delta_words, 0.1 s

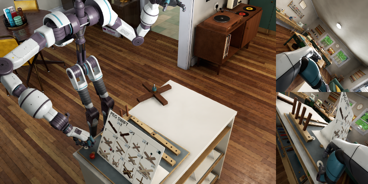R -402 1300 1062, 3 100 -3, 97 -4 -24, 17, tips 24 32 134, 26 84 135, 8 55 93. L 219 768 1869, 2 12 -99, -100 2 -2, 119, tips 21 14 152, 30 -130 154, 6 -130 154. Base. Camera 1329, -4 64 77, 100 6 0

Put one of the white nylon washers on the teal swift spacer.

R down 6 away 1 tipaway 0 close 1t500500500i500500499m500500500 L right 0 B500500500
